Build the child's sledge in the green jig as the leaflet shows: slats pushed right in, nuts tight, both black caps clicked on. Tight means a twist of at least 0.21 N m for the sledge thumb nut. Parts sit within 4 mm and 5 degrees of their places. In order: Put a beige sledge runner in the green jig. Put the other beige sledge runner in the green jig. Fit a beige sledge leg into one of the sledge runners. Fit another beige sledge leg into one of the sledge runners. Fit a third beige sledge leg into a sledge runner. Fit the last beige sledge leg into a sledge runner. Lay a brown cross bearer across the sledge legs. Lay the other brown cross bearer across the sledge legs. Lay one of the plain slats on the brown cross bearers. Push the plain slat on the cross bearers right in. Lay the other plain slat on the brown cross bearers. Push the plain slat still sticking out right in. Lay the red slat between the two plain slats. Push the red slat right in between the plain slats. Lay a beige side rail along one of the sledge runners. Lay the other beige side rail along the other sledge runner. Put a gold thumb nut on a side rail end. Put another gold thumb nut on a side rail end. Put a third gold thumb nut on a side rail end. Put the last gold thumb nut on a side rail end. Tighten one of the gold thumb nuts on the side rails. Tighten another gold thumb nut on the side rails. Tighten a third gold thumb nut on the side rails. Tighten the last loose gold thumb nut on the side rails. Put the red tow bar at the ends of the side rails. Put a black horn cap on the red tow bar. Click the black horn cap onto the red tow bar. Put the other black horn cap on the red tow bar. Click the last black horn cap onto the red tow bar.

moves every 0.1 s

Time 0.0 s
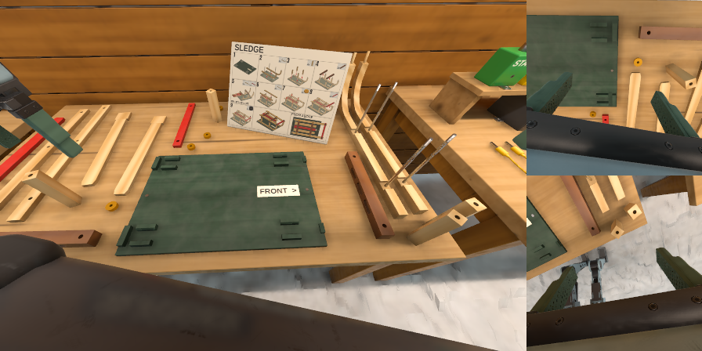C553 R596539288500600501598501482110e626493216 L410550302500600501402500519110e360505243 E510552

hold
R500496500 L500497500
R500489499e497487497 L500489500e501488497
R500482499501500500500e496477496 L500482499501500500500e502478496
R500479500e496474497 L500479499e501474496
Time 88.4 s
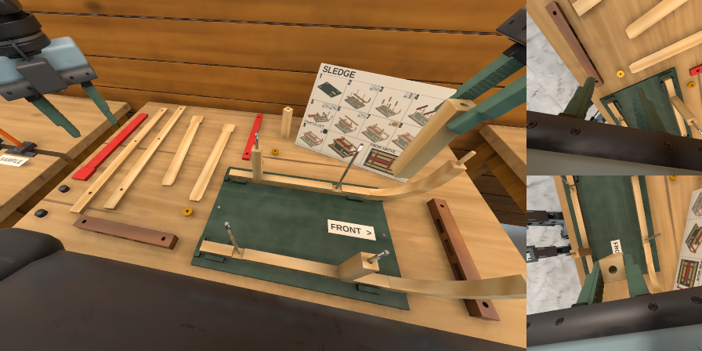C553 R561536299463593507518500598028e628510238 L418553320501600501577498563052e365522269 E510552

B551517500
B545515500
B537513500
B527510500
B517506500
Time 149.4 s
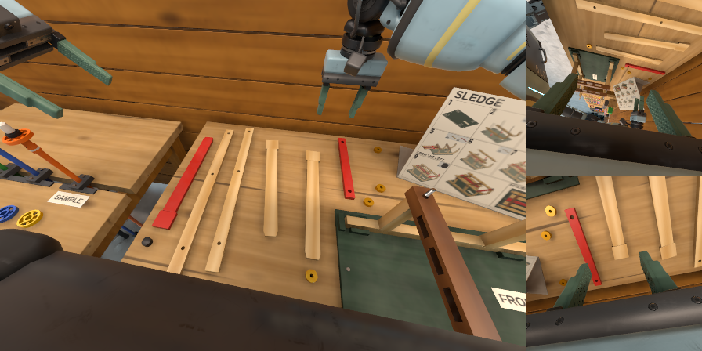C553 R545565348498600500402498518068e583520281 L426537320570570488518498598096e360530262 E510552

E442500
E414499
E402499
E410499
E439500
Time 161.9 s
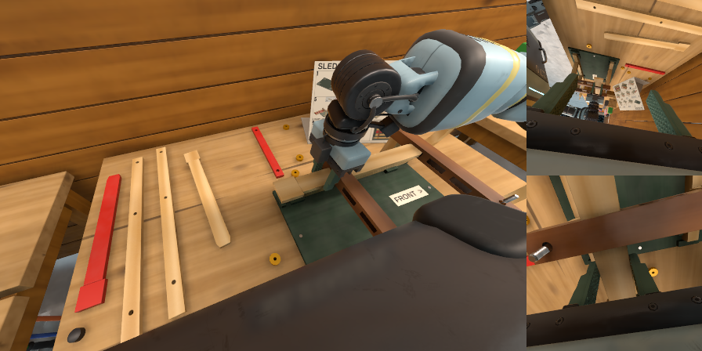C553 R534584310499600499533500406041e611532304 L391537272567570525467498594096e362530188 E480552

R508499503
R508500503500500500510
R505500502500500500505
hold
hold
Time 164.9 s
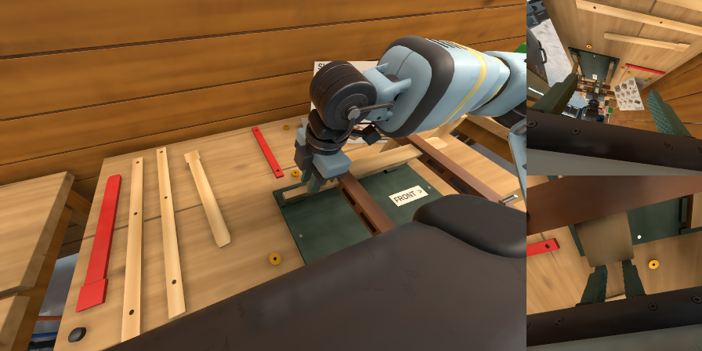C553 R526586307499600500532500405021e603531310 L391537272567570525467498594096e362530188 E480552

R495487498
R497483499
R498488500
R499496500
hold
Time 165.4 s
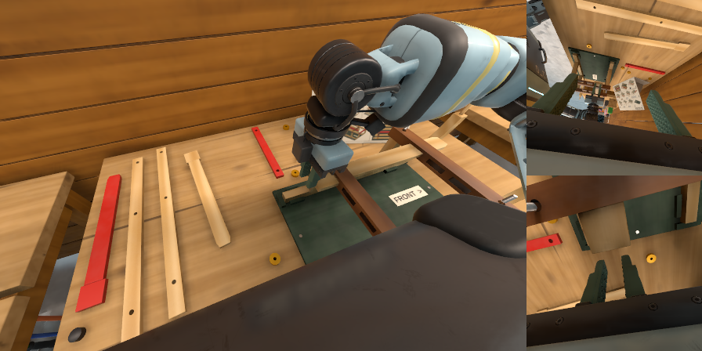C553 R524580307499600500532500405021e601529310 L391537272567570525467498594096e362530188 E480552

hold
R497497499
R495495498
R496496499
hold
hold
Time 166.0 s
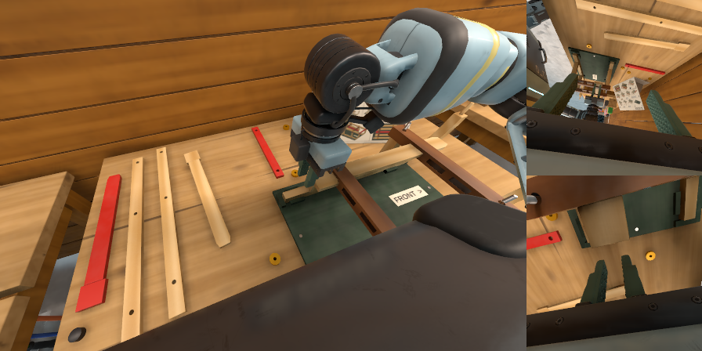C553 R523579306499600500532500405021e600528311 L391537272567570525467498594096e362530188 E480552

hold
R500510499
R501519499500499500500e502505500
R502519500e502506500
R503512501
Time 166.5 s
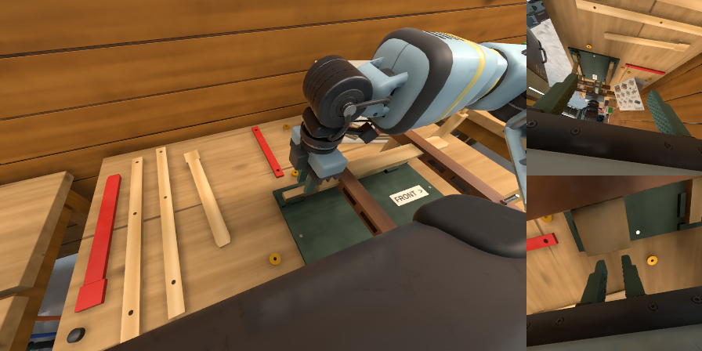C553 R523585306499600500533500406021e600529311 L391537272567570525467498594096e362530188 E480552

R504506502
R506502503
R506500502
R505500502
R503500501
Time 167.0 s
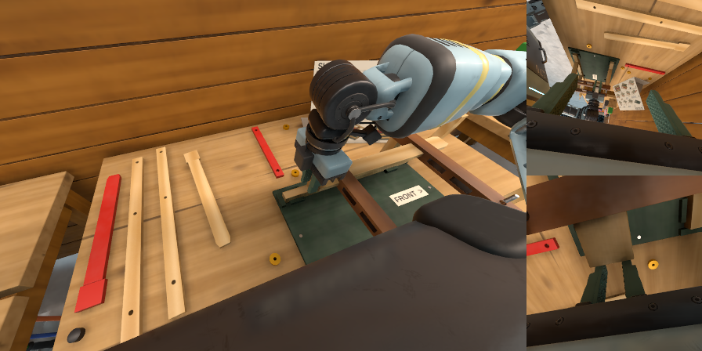C553 R526586307499600500533500406021e603531309 L391537272567570525467498594096e362530188 E480552

hold
R498498499
R496494499
R496487499
R497483499
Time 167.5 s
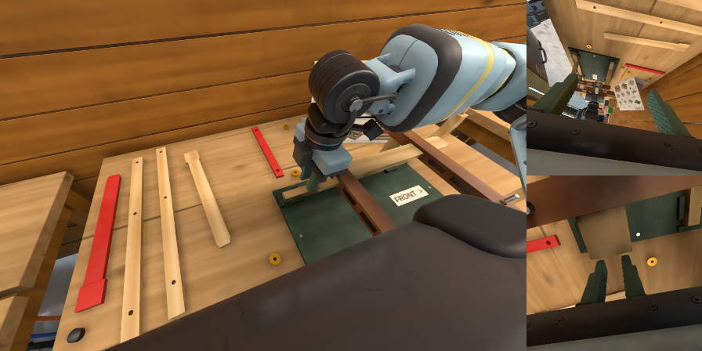C553 R525582307499600500533500406021e602529310 L391537272567570525467498594096e362530188 E480552

R498488499
hold
hold
hold
R493500510500508500540
R484501521500518500540
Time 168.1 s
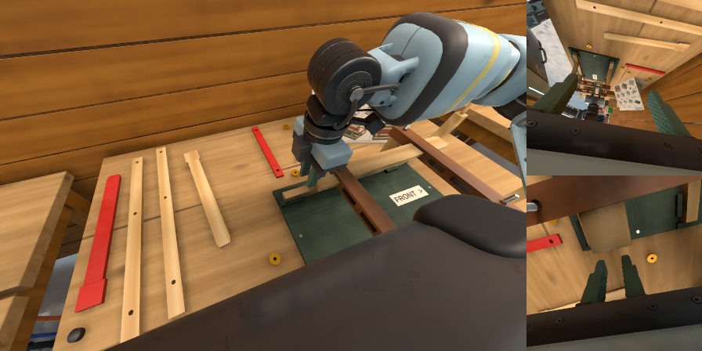C553 R523580308499600500528500404024e600528311 L391537272566570525467498594096e361530188 E480552

R477510530500525500540e478499510
R473518535500530500529
R472522537500532500500
R471523538500533500500
R471522538501533500500
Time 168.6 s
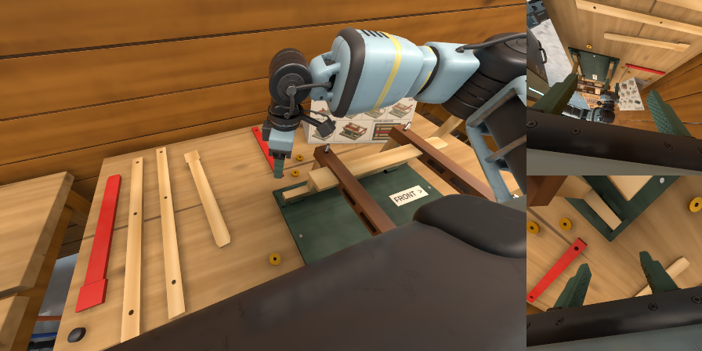C553 R509589327499600499473498404068e585531317 L391537272566571525467498594096e362530188 E480552

R471522538501532501500e467507508
R471522538501532501500
R471522537501532500500
R471522537501532500500
R471522538501532500500
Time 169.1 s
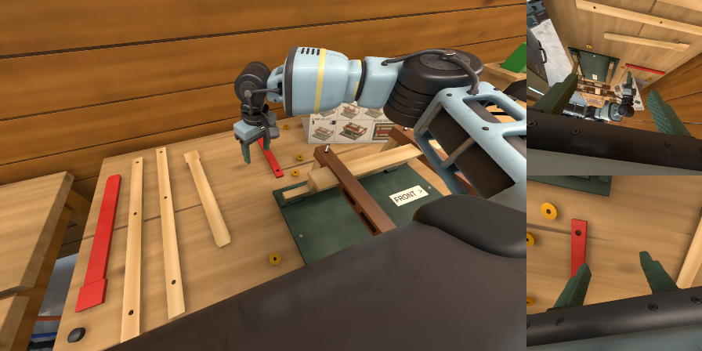C553 R495600346499600499426499433068e564537321 L391537272566571525467498594096e362530188 E480552

R472521536501531500500
R474519532501529501500
R481515524501521501500
R488509516500513500500
R494504508500506500500
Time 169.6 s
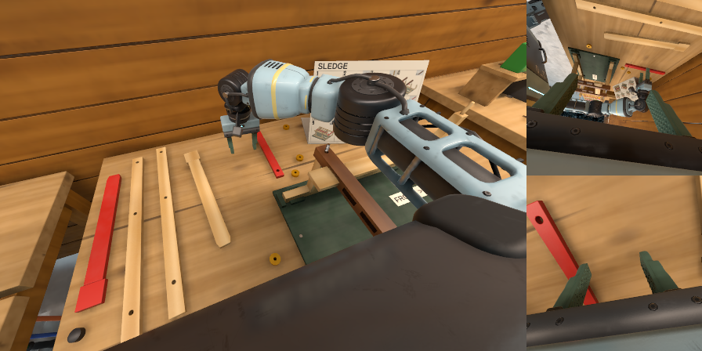C553 R482610363499600499403499476068e543544318 L391537272566571525467498594096e362530188 E480552

R498501502501502501500
hold
hold
B500500501
B500500510
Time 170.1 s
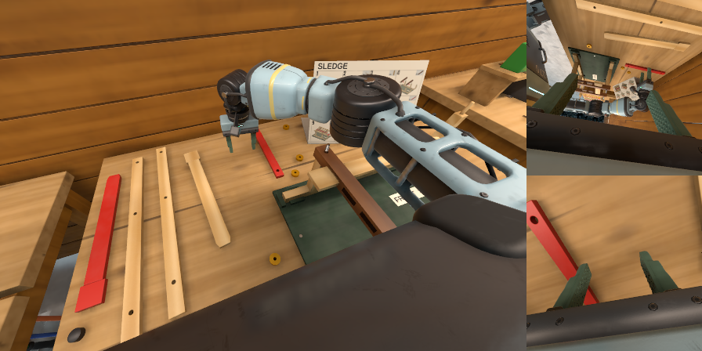C553 R481610364498600499402498480068e543545318 L391537272567570525467498594096e362530188 E480552

B500501527
B500501544
B500501556
B501501560
B501501556
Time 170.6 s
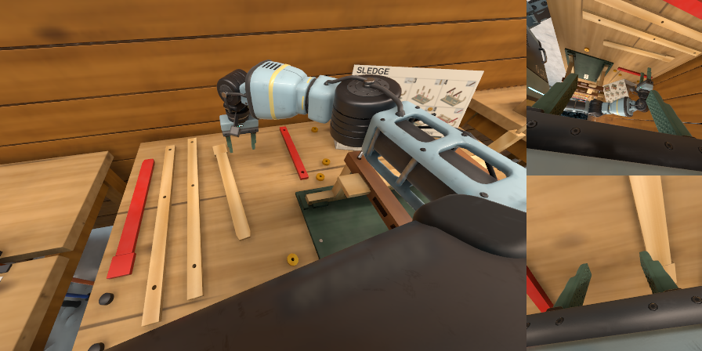C553 R481610364498600499402498480068e540545319 L391537272567570525467498594096e362530185 E480552

B500501545
B500501529
hold
hold
R501502501 B500500500
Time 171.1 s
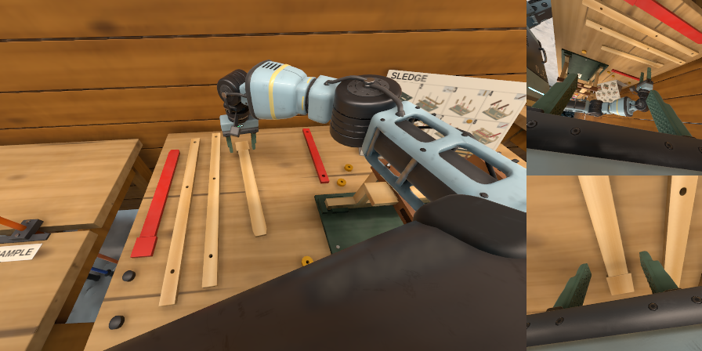C553 R481610364498600499402498480068e543545318 L391537272567570525467498594096e362530189 E480552

R502511500
R503522500
R503529502500501500500
R502531502
R502529500
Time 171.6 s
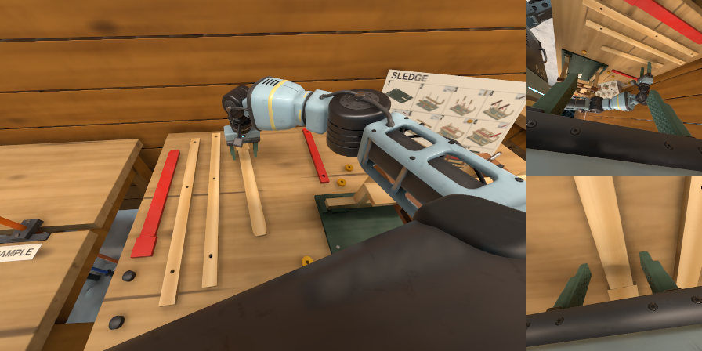C553 R482621364498600499402498481068e542551317 L391537272566570525467498594096e362530188 E480552

R501522500
R500512500
R500504500
hold
R500500500500500499460
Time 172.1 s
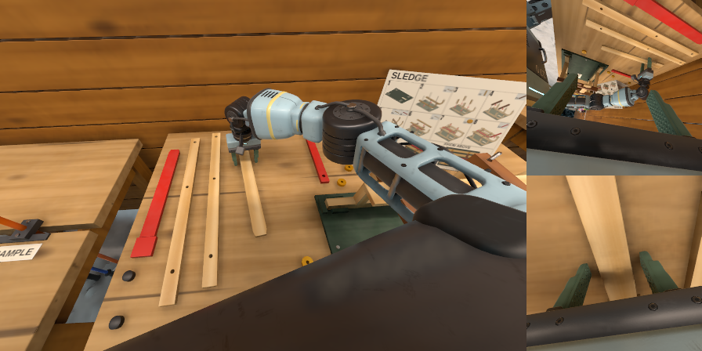C553 R483629364498600499402498481068e541555316 L391537272567570525467498594096e362530188 E480552

R500500500500500499460
R500500500500500500460
R500500500500500500460
R500500500500500500460
R500500500500500500490
R500500500500500500490
R500500500500500500490
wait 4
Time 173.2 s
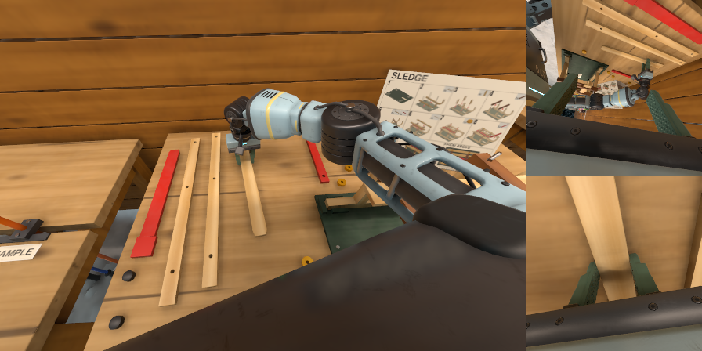C553 R483629364499600499402499481041e540555316 L391537272567570525467498594096e362530188 E480552

R500485496500497500500
R500472491500493500500
R499467482500487500500
R498469472499480500500
R497469468499477500500
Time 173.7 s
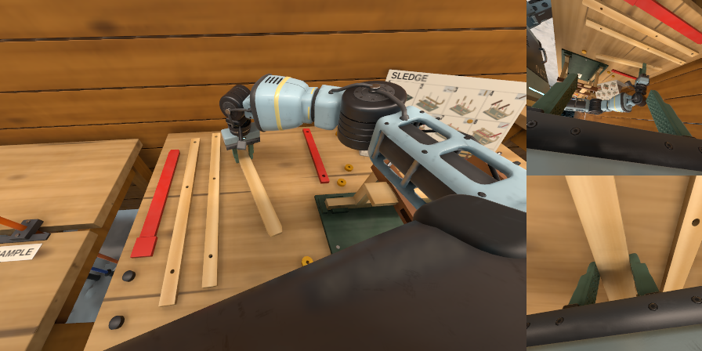C553 R482616357499600500408499461041e549546319 L391537272567570525467498594096e362530188 E480552

R497471468499477500500
R498471467499477500500
R498470468499477500500
R497470468499476499500
R497471468499476499500
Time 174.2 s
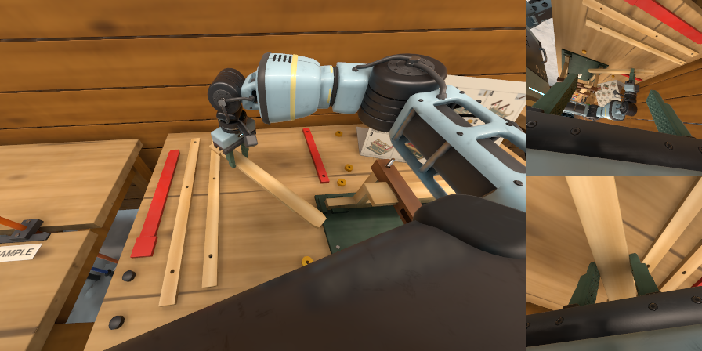C553 R481601341498600500431499428041e555537320 L391537272567570525467498594096e362530188 E480552

R497471468499477500500
R498471468499477500500
R498470468500477500500e501482498
R498470468500477499500e498480498
R497471468499477499500
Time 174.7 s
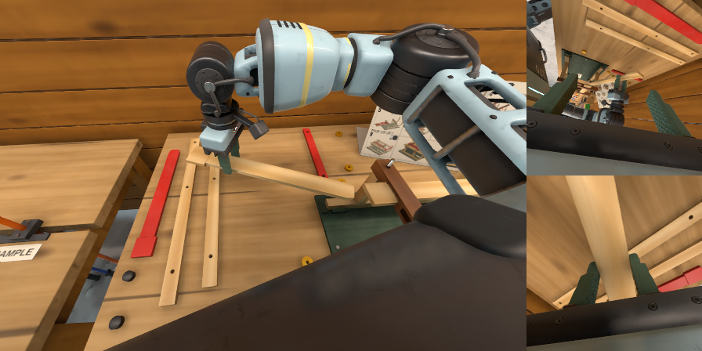C553 R479583321498600500474499403041e557527319 L391537272567570525467498594096e362530188 E480552

R497472468499477499500
R497470468500477500500
R498471469500478500500
R498472470499479499500
R498475472499480499500
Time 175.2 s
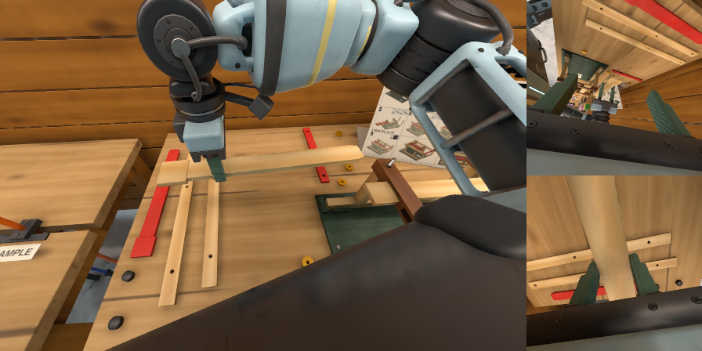C553 R478566303499600499518499402041e553519317 L391536272567570525467498594096e362530188 E480552

R498482480500485500500
R499488488500491500500
R500495494
R500499498500499500500
hold
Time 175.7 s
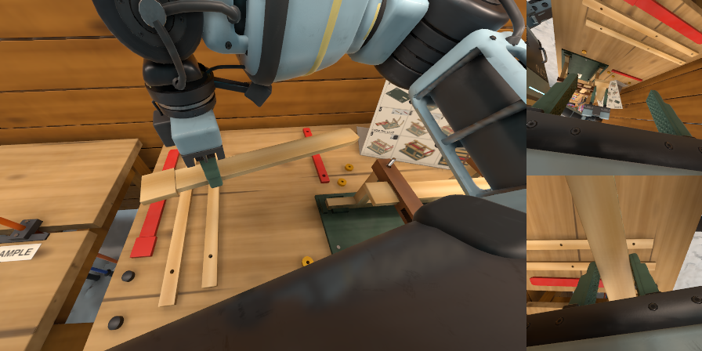C553 R477561297499600499533499406041e552517316 L391537272567570525467498594096e362530188 E480552

hold
R500499500500500499500 B499500499
B493504492
B481511478
B467518464
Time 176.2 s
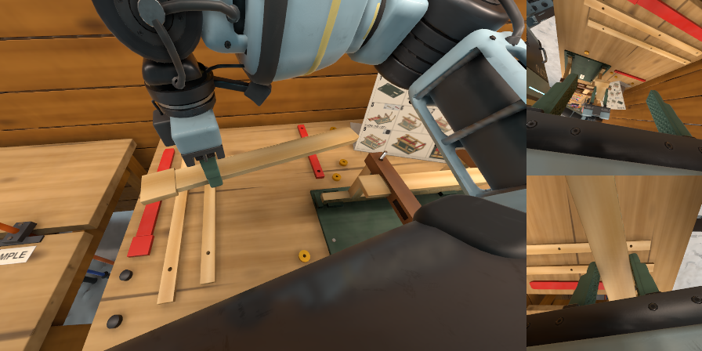C553 R477561297499600498534499406041e550516317 L391537272567571524467499594096e362529187 E480552

B457523453
B453527447
B453527446
B457524452
B465520461
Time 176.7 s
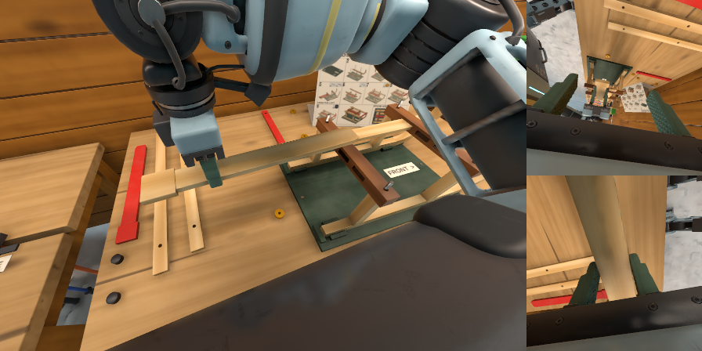C553 R477561297499600499534499406041e550517319 L391537272567570525467498594096e362530189 E480552

B477513473
B490505488
hold
hold
R500500501
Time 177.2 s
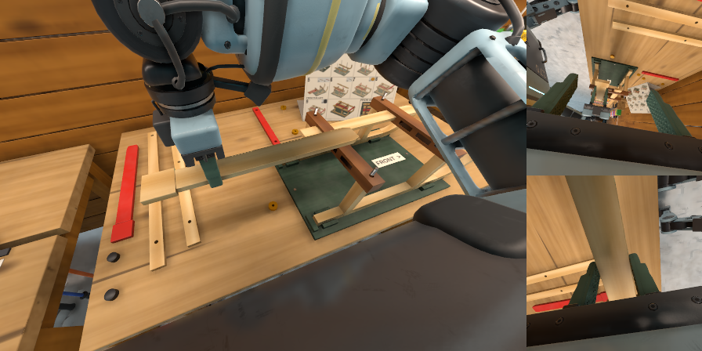C553 R477561297499600499534499406041e551517315 L391537272566571525467498594096e361530188 E480552

hold
hold
hold
hold
R500505500
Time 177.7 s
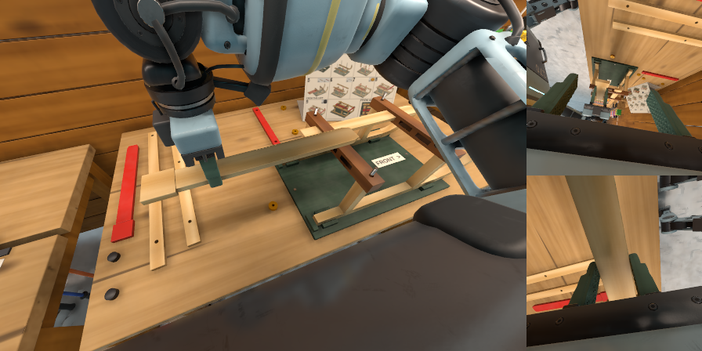C553 R477561297499600499534499406041e551517316 L391537272567570525467498594096e362530188 E480552

R500512499
R500524499
R501534500
R501538500
R501536499
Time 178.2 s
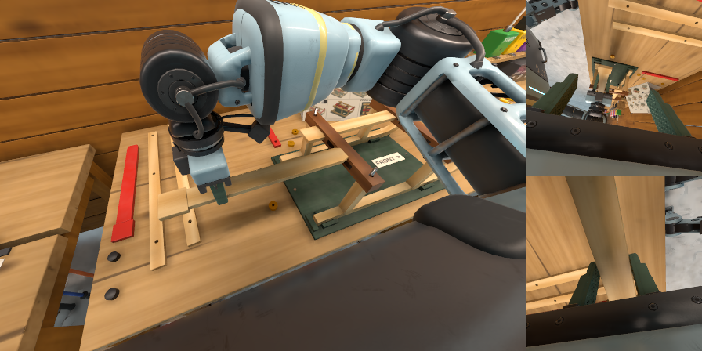C553 R477577297499600499533499406041e551525318 L391537272567570525467498594096e362530188 E480552

R500526499
R500516499
R500507500
hold
hold
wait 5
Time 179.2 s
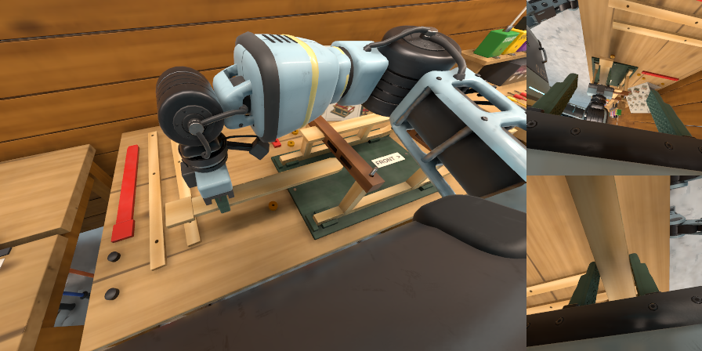C553 R477584296499600499533499406041e551529319 L391537272567570525467498594096e362530188 E480552

R506499502500500500500
R512499504
R509500503
R503500501500500500500
hold
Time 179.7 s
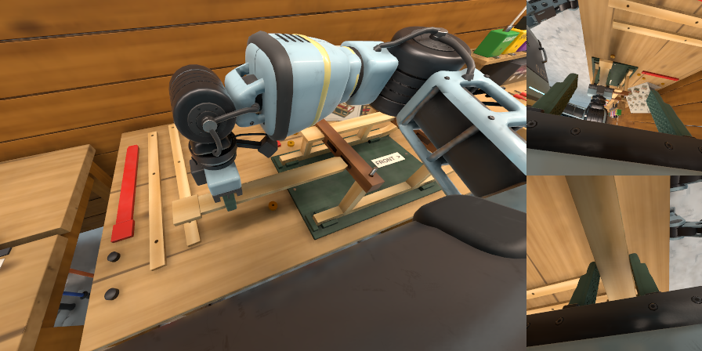C553 R480584298498600499533499406041e555530319 L391536272566570525467498594096e361530188 E480552

hold
R503500500
R506500501
R507500502
R506499502
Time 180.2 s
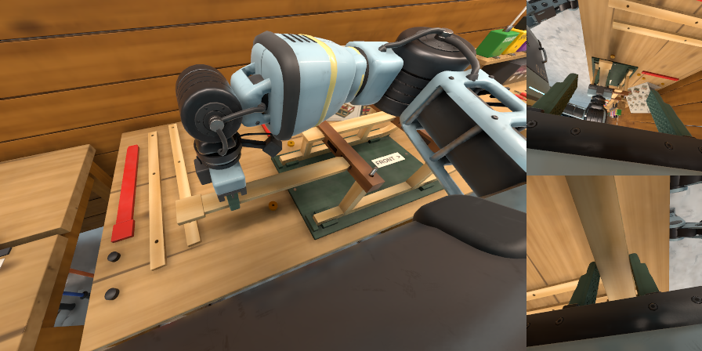C553 R482584298498600499533499406041e557530320 L391536272567570525467498594096e362530188 E480552

hold
R501500501
hold
hold
R506499501
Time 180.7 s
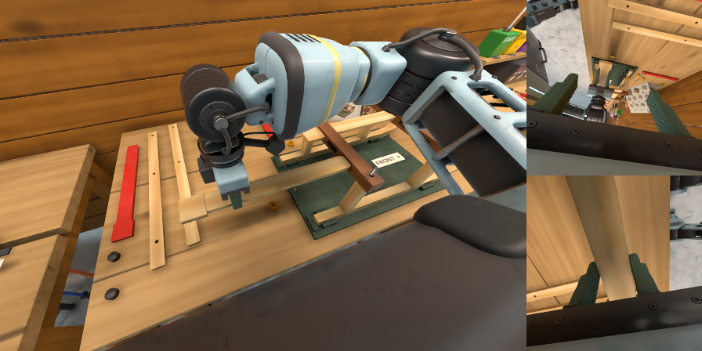C553 R484584299499600499533499406041e558530320 L391537272567570525467498594096e362530188 E480552

R513499504e513497500
R519500507e520497500
R524500508
R530500510
R534499513
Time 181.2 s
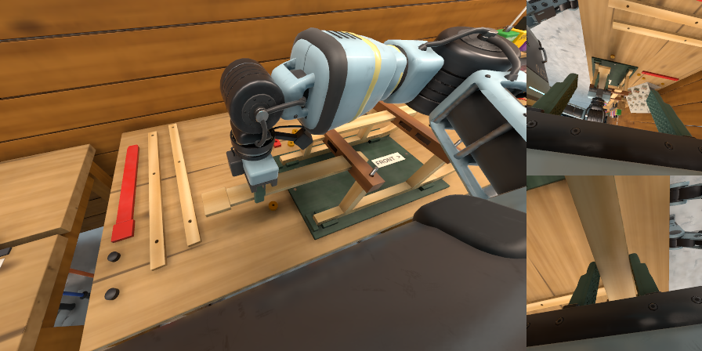C553 R497584303498600499533500406041e571530319 L391536272567570525467498594096e362530188 E480552

R536500513
R536500513
R536500513
R536499513e539500488
R536499513
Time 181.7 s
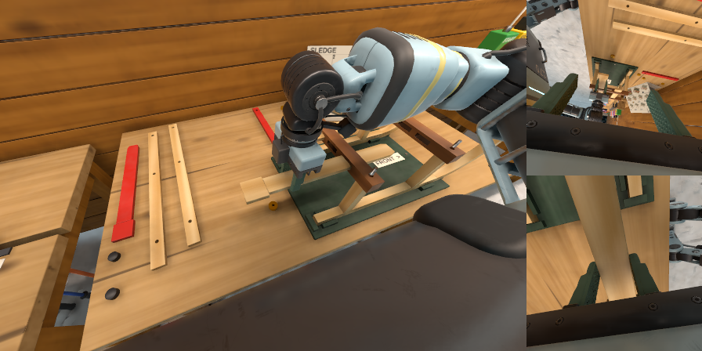C553 R517584310498600499533500406041e593532315 L391537272567570525467498594096e362530188 E480552

R535500513
R536500513
R535499513
R534500513
R530500511500500499500
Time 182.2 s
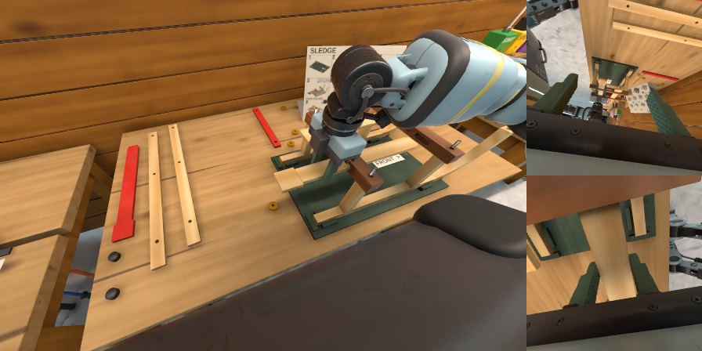C553 R536584317498600499533500406041e611535305 L391537272567570525467498594096e361530188 E480552

R522499508
R513500505
R506500502
hold
hold
hold
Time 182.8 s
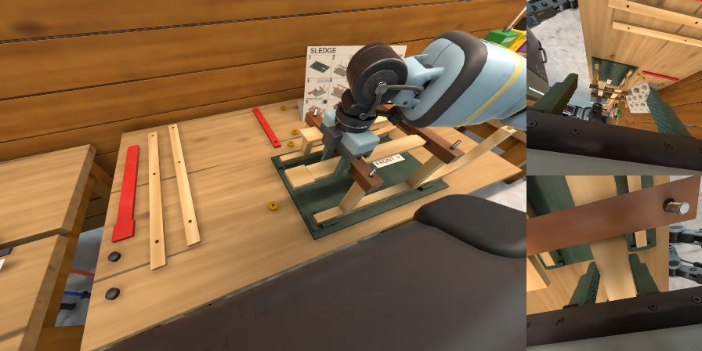C553 R541584319498600499533500406041e616536301 L391537272567570525467498594096e362530188 E480552

R503499501
R506499503500500500500
R507499503
R506500503
R504500502500500500500
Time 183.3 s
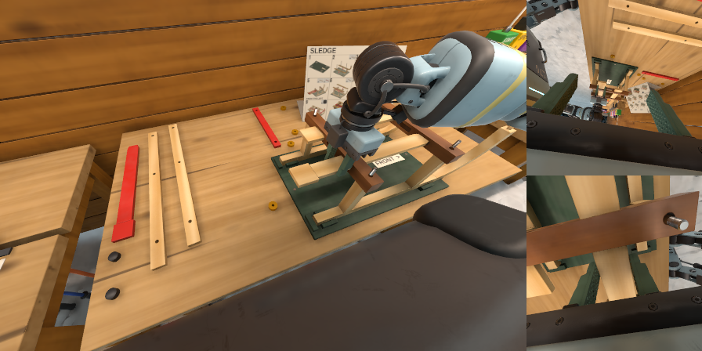C553 R544584320498600499533500406041e618536299 L391537272567570525467498594096e362530188 E480552

hold
hold
R503499501
R506499502
R508500503
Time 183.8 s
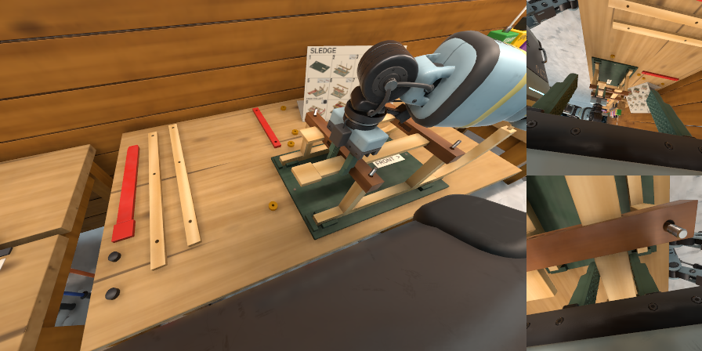C553 R546584321498600499533500406041e620536298 L391537272567570525467498594096e362530188 E480552

R508500503500500500510
R505500502500500500505
hold
hold
R500499500
R500493500
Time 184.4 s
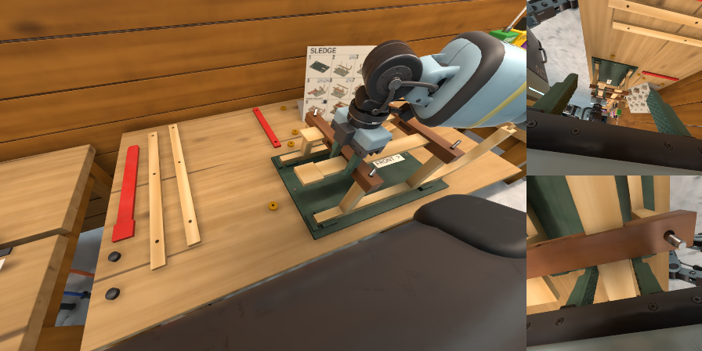C553 R548584322498600499533500406046e621537297 L391537272567570525467498594096e362530188 E480552

R498487499
R488486496e492491508
R477488492e483490515
R464493487e473491522
R456499484e464492526
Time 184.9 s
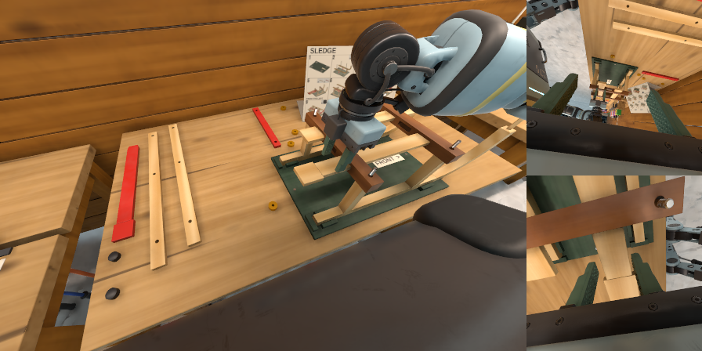C553 R541578319498600499533500406046e614533303 L391537272566570525467498594096e361530188 E480552

R453502483500500499500e459492527
R455503483500500499475e457494524
R464509486e466499518
R477516491e479503510
R495516498
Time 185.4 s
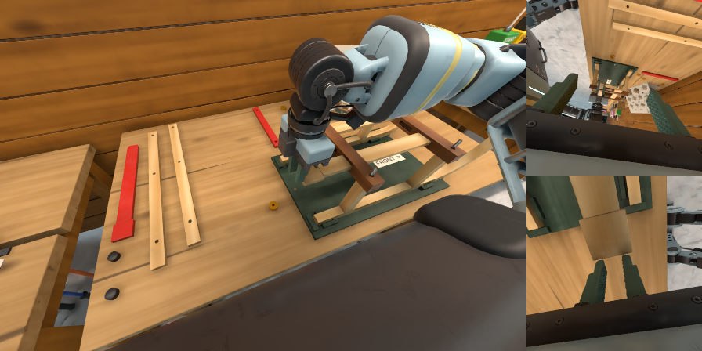C553 R518581311500600499533499406023e595530314 L391537272567570525467498594096e362530188 E480552

R510513504
R519508507
R524503509
R526500509
R526500509
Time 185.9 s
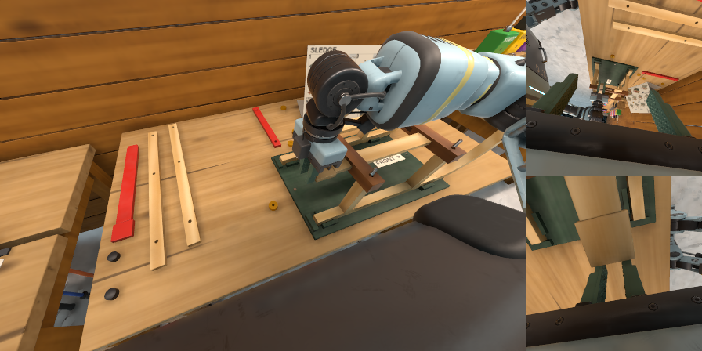C553 R527585314499600499533500406021e604533309 L391536272567570525467498594096e362530188 E480552

R524500509
R521500508
R514500505
R508500503
R504500502
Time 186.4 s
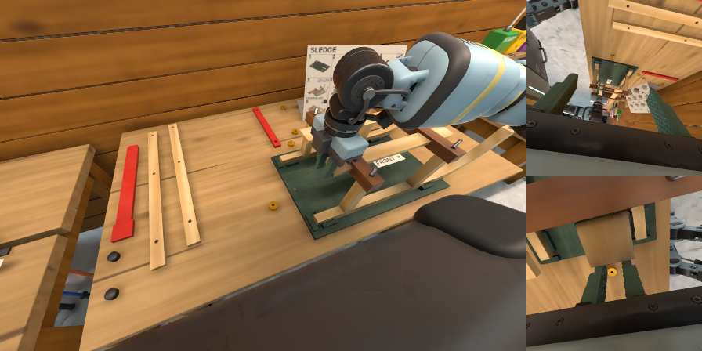C553 R536585317499600499533500406021e612535304 L391536272567570525467498594096e362530188 E480552

R501500501
R498498500
R495494499
R495487498
R497483498e497490502
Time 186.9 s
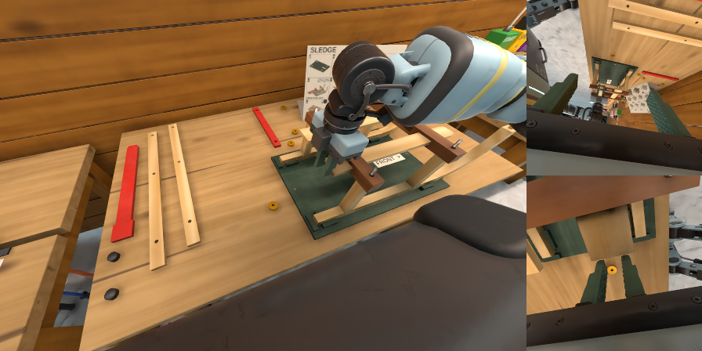C553 R535582317499600499533500406021e611534305 L391536272567570525467498594096e362530188 E480552

R499488499e499492499
hold
hold
hold
R503490502501509498540 L500506503499504502472
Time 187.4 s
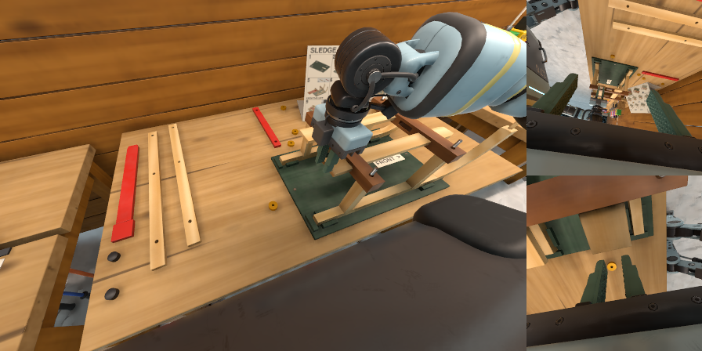C553 R535579317499600499533500406021e611532305 L391537272567570525467498594096e362530188 E480552

R506481504502519495540 L500514507499509504500
R509481505501527493540 L501526514498515507500
R511485505500533492540 L500536520498521511500
R512486505500535491540e493488502 L500543524499525513500
R512486505499535491529e494487501 L500545525500527514500
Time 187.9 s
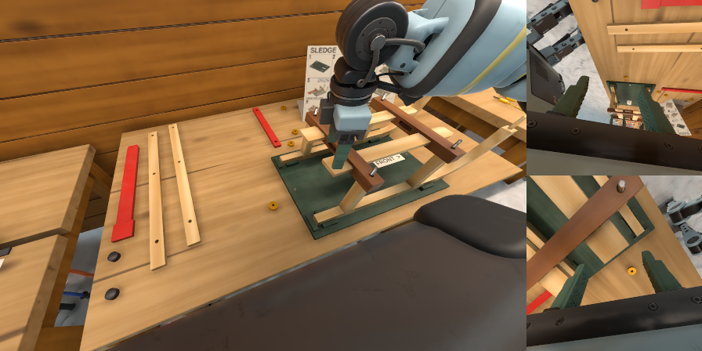C553 R539571319510599498488499401074e608526306 L391550279560580505494498600068e362527205 E480552

R511485504497535492500e496485499 L499545525502527514500
R511485503496535492500e496483498 L499545526503527514500
R510485503495535492500e498487498 L498544527504527513500
R509485503494535493500 L498544528506527513500
R509486502493534495500 L498544528508527512500
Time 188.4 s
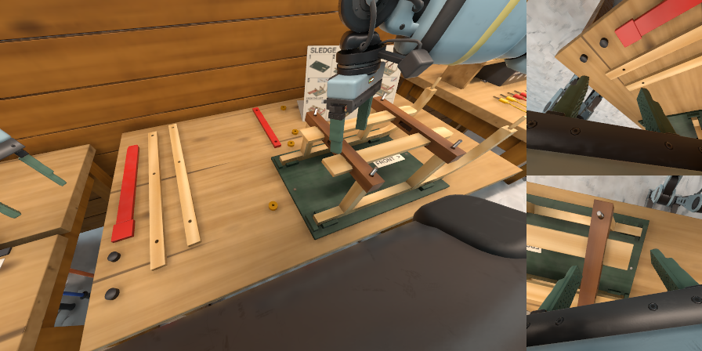C553 R546562321518596477424499435095e606520305 L390577295531594483550499587068e368529227 E480552

R509485502493534495500 L498544529509527511500e511508526
R508485502492535496500 L499544530510527511500
R506485503492535497500e508497494 L499542531511526510500
R506485503492535498500e510495492 L499540530511525508500
R506485504491535500500 L499538527511524506500
